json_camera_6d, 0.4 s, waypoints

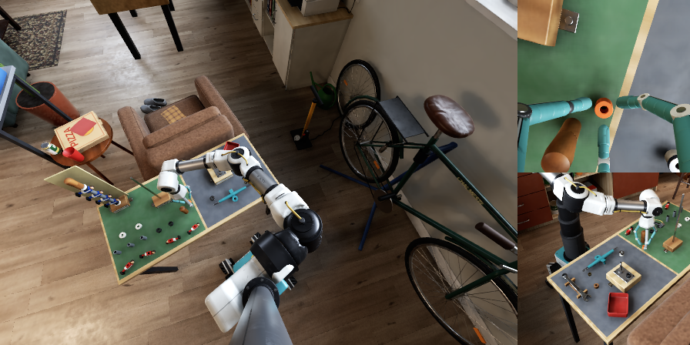R -411 166 1177, 0 42 91, 96 -26 12, 36, tips 0 -24 199, 22 12 200, -21 12 199. Camera 1166, 0 -42 -91
{"arm": {"position": [-0.411, 0.166, 1.177], "rotation": [-0.286, -0.871, 0.401, 0.958, -0.259, 0.120], "gripper": 0.036, "thumb": [0.000, -0.024, 0.199], "index": [0.022, 0.012, 0.200], "middle": [-0.021, 0.012, 0.199]}}

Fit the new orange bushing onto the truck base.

{"arm": {"position": [-0.411, 0.171, 1.189], "rotation": [-0.286, -0.871, 0.400, 0.958, -0.259, 0.121], "gripper": 0.036, "thumb": [0.000, -0.023, 0.199], "index": [0.021, 0.012, 0.200], "middle": [-0.021, 0.013, 0.199]}}
